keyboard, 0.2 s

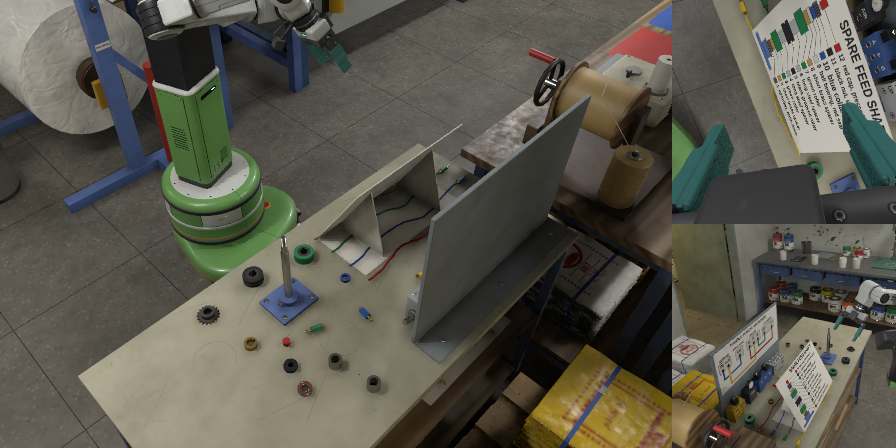R -5 767 1317, 50 86 4, 53 -27 -80, 94. Base. Camera 1231, 0 72 70, 100 0 0

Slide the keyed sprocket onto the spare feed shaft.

> i12 e19 j1
